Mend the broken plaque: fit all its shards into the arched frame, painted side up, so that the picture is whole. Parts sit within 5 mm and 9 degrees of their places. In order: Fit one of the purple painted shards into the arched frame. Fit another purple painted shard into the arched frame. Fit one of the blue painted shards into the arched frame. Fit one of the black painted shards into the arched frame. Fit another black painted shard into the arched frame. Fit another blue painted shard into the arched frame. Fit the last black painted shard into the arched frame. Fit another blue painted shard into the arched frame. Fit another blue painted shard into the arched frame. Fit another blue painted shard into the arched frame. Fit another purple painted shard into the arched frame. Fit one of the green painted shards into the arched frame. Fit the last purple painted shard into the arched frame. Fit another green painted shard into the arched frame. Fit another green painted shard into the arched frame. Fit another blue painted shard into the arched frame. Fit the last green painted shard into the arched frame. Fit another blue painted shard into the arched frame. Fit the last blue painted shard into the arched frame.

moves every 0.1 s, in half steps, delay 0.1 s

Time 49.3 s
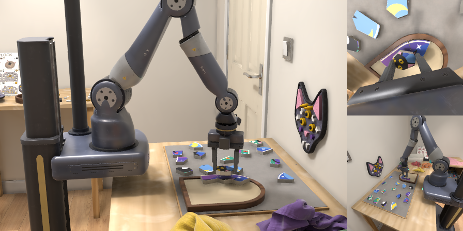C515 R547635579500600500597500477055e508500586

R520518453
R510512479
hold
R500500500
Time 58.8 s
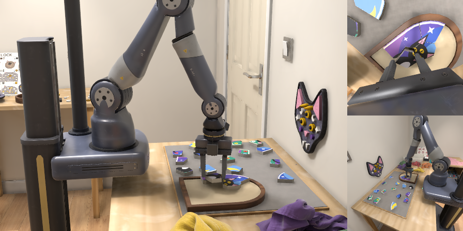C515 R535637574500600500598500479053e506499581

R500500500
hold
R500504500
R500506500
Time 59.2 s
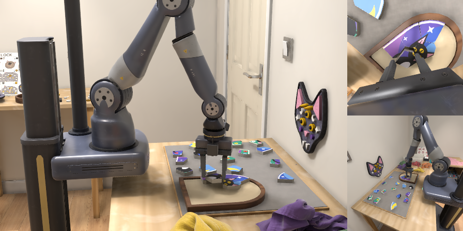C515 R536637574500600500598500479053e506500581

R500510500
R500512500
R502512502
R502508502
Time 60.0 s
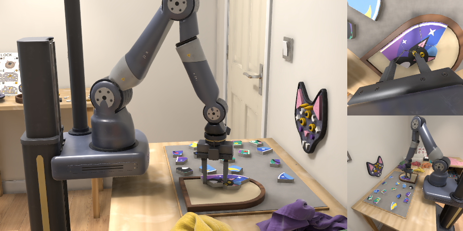C515 R537641575500600500598500479053e509502581

hold
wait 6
R500500500500500500510
R500500500500500500506
hold
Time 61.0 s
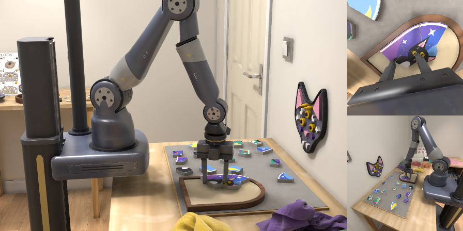C515 R537641575500600500598500479059e510502581

hold
R497496506500498500500
R495482519500490500500
R495470544500478500500
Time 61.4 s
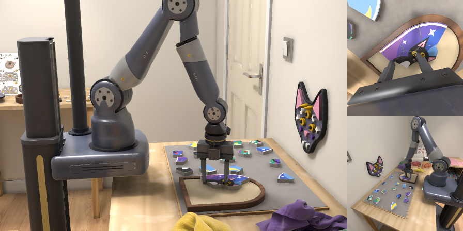C515 R537641575500600500598500479059e509502581

R492474582500458500500
R487484611500442500500
R485492625500436500500
R484498627502434500500
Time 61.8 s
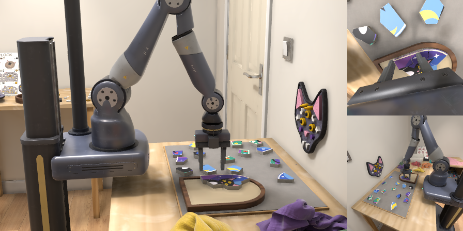C515 R535636591500600500600500508059e505498592

R484500629502434500500
R486500631502434500497
R486500631502432500497
R486502628502434500500
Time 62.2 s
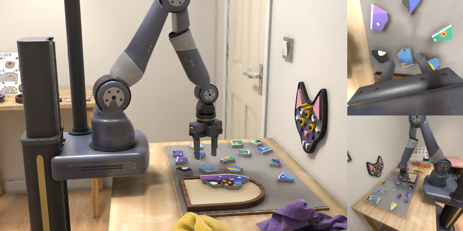C515 R532636619500600500584500554056e503498610

R488508618502440500500
R489518598502450500500
R493526566502466498500
R495526540502478500500
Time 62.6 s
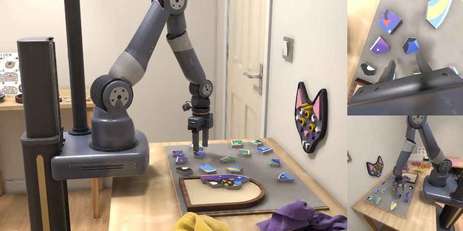C515 R529638644500600499553501585056e501501626

R497514516
hold
hold
hold
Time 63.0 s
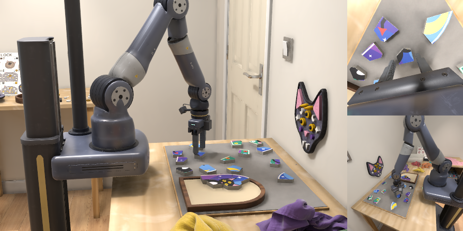C515 R528641650500600500544500590056e502504630

hold
hold
R501498496
hold
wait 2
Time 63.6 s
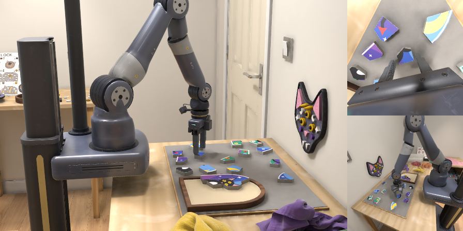C515 R528641649500600500544500590056e502504630

R498506500
R498514500
R500518498
R500518498
R500516498
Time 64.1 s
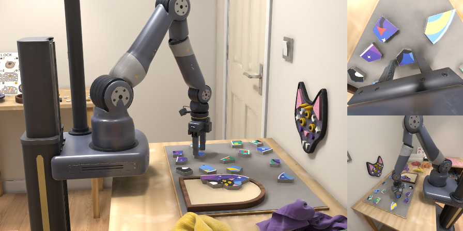C515 R528644649499600500544500590056e504506631

R498510498
R498504498
hold
hold
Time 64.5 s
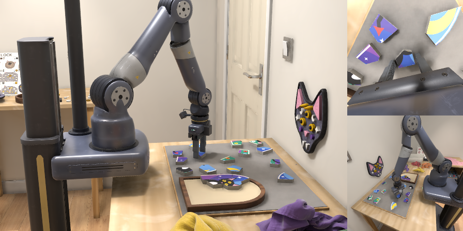C515 R528646649500600500544500590056e506508632

R500498500500500498484
hold
R498500498500500500500
R498500498
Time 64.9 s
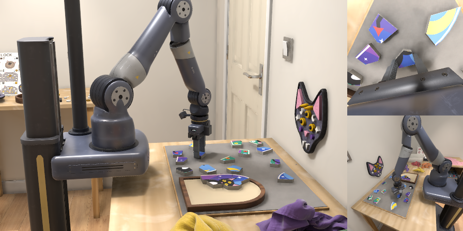C515 R528646650500600500544500590044e505508632

hold
R498500498500500500495
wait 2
R499478496
R500456490500504500500
R505444460500520500500
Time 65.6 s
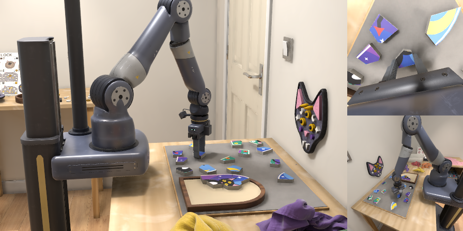C515 R528645649500600500544500590044e504507632

R507448424500538500500
R510466396500550500500
R511484386500556500500
R512496382500560500500
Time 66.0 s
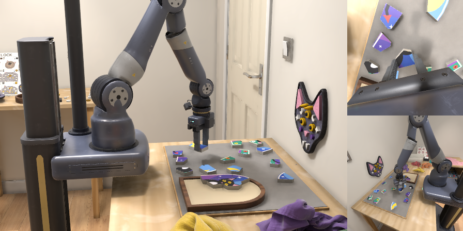C515 R530635635500600501565499576044e500498619

R512498380498560500500
R512500380498558500500
R512500380498558500500
R512500380498560500500
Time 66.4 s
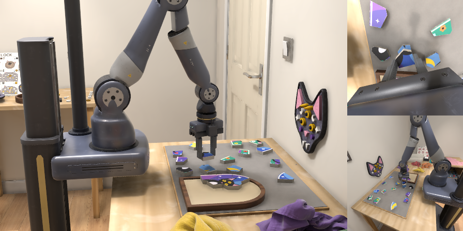C515 R533634610500600501591500541044e503496604

R512500380498560500500
R513500378500560500500
R512502380500560500500
R512506393498554502500
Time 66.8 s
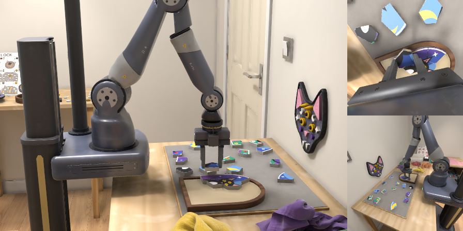C515 R535634584500600501600500497044e504497588

R509512410498544502500
R507516434498532500500
R505516458498520500500
R503510482498510500500
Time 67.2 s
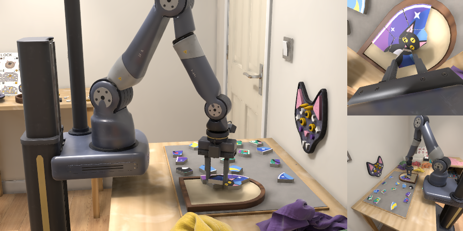C515 R537637565500600501593500464044e505500576

hold
hold
hold
hold
hold
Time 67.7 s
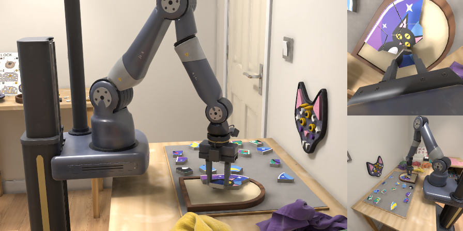C515 R538638562500600500592500460044e506501574

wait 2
R500504500
R498508500
R498510500
R498512500
R502512502
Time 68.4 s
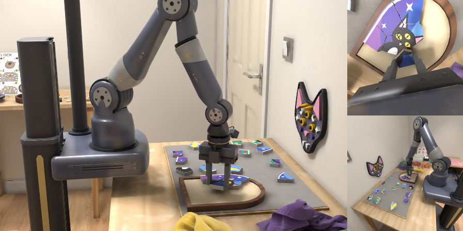C515 R538639562500600500592500460044e507502574

R504508503
R502506502
R500506500
R500504502
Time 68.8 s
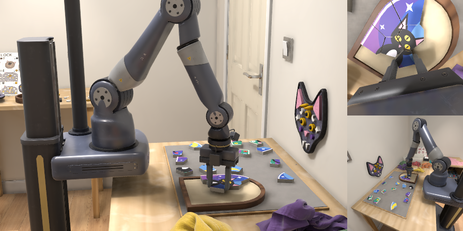C515 R538642563500600500592500460044e509504573

R499502504
R499502504
R500502502
R500502500
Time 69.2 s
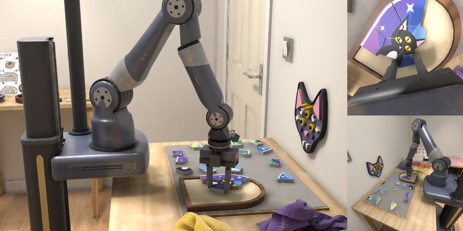C515 R538643563500600500592500460044e510505574

hold
hold
R498500500500500500510
R498500500500500500506
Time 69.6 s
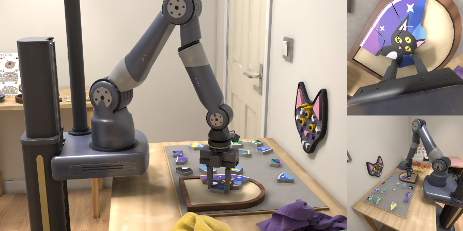C515 R539643563500600500592500460045e510505574

hold
hold
hold
hold
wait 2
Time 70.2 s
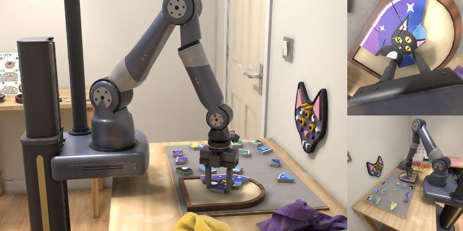C515 R538643563500600500592500460050e510505574

R497488504500502500500
R494470509500508500500
R480464531500526500500
R463470565500550500500
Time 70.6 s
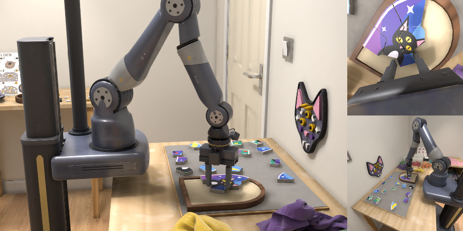C515 R538640564500600500591500458050e508503575

R448482591500570500511
R442492602500580500500
R440498603502582500500
R439500605502584498500
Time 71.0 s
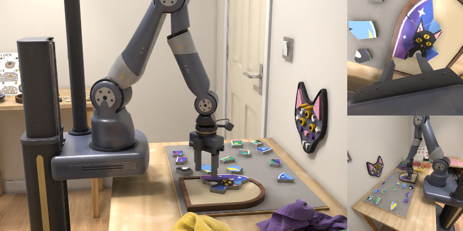C515 R528636582500600499562500421061e503497586

R445506596502578500500
R451514585502568500500
R463522565502552500500
R475526540502534500500
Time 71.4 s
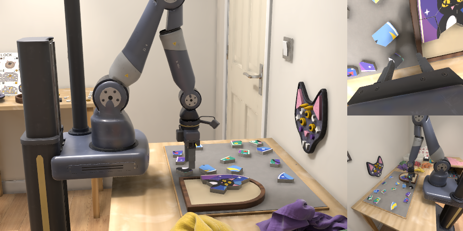C515 R516637602500600500509500400061e501495600

R488522520502518500500
R495510507500508500500
R498500502500502500500
hold
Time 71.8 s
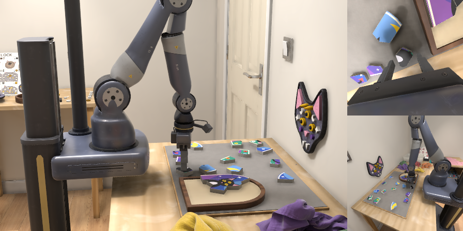C515 R513642608500600500492500400061e505499606

hold
R500506498
R500514500
R500518500
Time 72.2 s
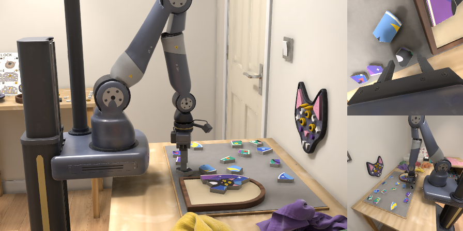C515 R513642608500600500492500400061e506499606

R500516500
R500510498
R500506500
hold
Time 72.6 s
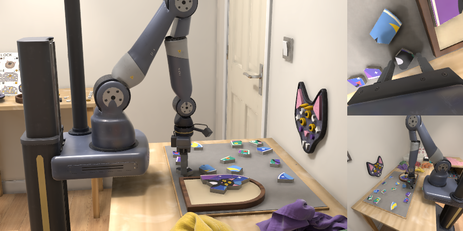C515 R513645608500600500492500400061e510502607

hold
hold
R498498498500500500483
hold
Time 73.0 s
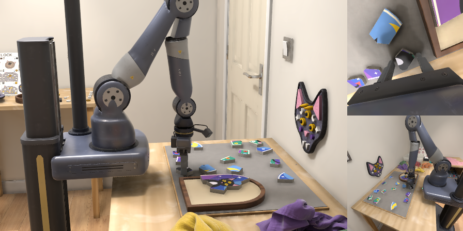C515 R513646609500600500493500400061e510502608

hold
hold
hold
hold
R500500500500500500495
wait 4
R501474496500502500500
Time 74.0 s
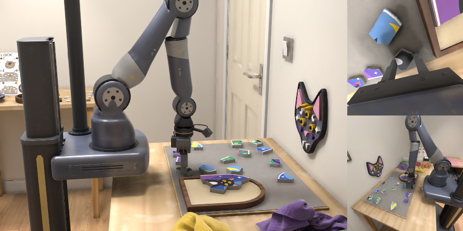C515 R513646609500600500492500400047e510502607

R502450486500508500500
R515444450500532498500
R527452411500560500500
R538470385500576500500
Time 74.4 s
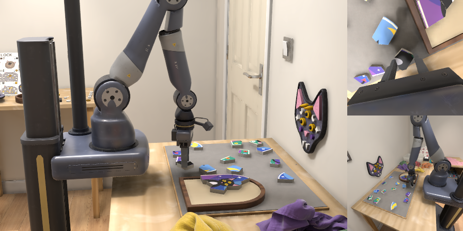C515 R514637604500600500482500402047e501495602

R541488377500582500500
R538504385500578500500
R534510398498568502500
R523516425498548502500
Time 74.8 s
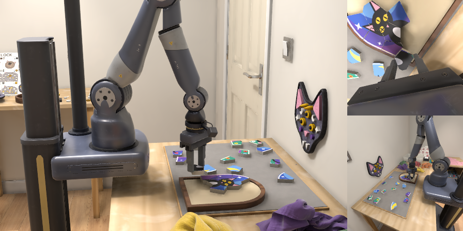C515 R523634579500600501431501427047e498494584

R514518454498530500500
R508512477498516500500
R503504492
hold
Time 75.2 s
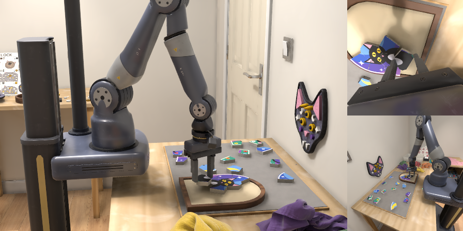C515 R526637568500600500415500447047e502498577

hold
R498504502
R498508502
R500512500
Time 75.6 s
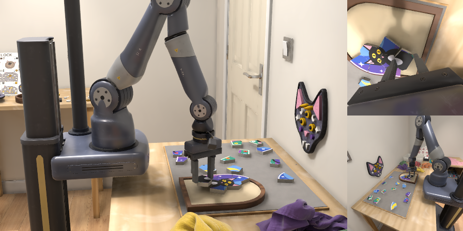C515 R526638568500600500415500448047e502498577

R500512500
R500510500
R502508500
R502506500
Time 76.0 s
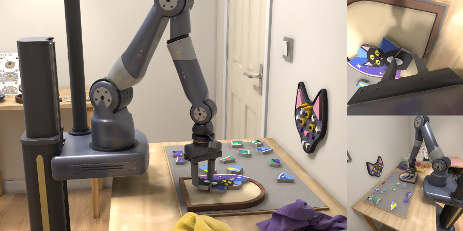C515 R527640568500600500415500448047e505500576

R500506500
R502504500
R504502501
hold
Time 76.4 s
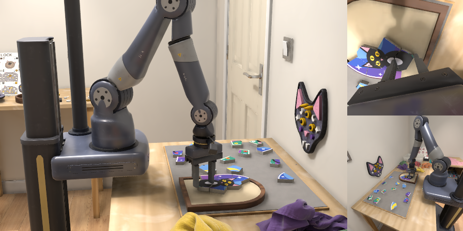C515 R527641568500600500415500448047e506501575

hold
hold
R500500500500500500510
R500500500500500500505
hold
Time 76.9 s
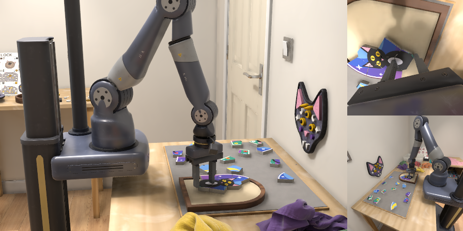C515 R528641568500600500415500448052e506501576

hold
R496492510500496500500
R494476523500490500500
R489470551500480500500
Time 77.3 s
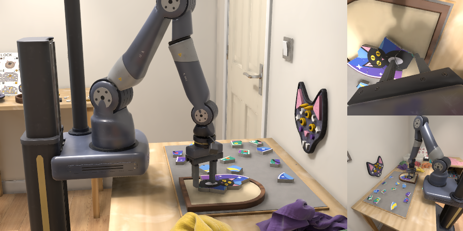C515 R527641569500600500415500447052e506500576

R481476586500466500500
R475488613500456500509
R473494621500452500500
R473498623502450500500
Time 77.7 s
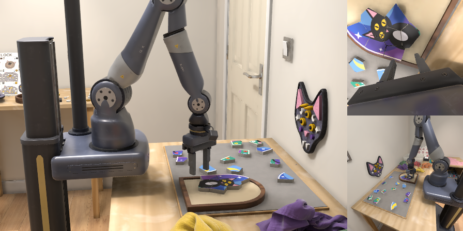C515 R524636586500600500430500429054e502496589

R473500623502450500500
R475500626502450500500
R474500627502450500500
R475500626502450500500
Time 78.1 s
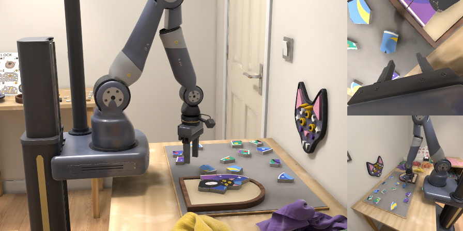C515 R517636616500600499465499406061e498495612

R475500624502452500500
R474504617502454500500
R478512608502458500500
R483522586502466500500
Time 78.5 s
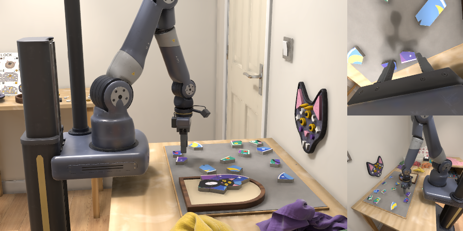C515 R512636639500600499495499400061e493496625

R490528557502478500500
R495522528502488500500
R498510510
hold
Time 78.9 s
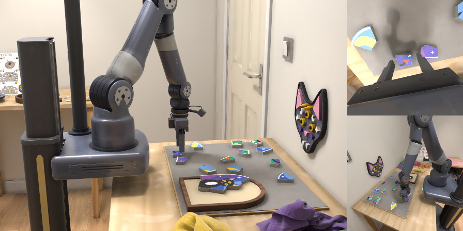C515 R510641653500600499513499401061e493501635

hold
hold
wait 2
R501498496
hold
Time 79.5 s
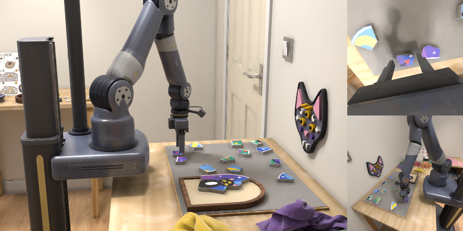C515 R510641653500600500514500401061e493501636

hold
R498500498
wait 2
R500506498
R500514498
